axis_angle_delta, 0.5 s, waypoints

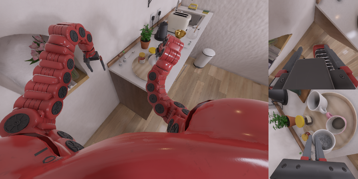R 708 -288 196, 59 -1 -80, -80 7 -59, 9. L 655 169 177, 0 0 -100, 0 -100 0, 80. Camera 152 -12 668, 50 -9 -86, -17 -98 0

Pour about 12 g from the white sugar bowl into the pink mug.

right position: -0.3 -2.7 -0.9; rotation: 0.72 -0.42 -0.55 23.0; gripper: 0.0
left position: 0.0 0.0 0.0; rotation: 1.00 -0.06 0.05 0.1
